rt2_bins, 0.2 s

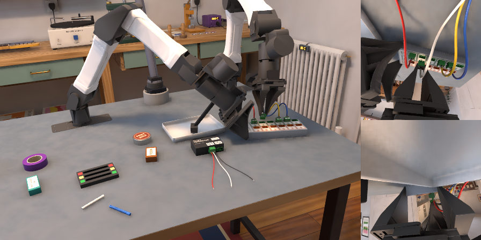R 414 118 14, 31 69 -66, -92 40 -1, 70. L 417 189 61, 34 -22 -91, 39 92 -8, 14. Camera 1099 -375 431, -84 36 -41, 42 91 -5

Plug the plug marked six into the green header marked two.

0 128 128 128 128 128 128 52 129 128 127 129 127 128 240
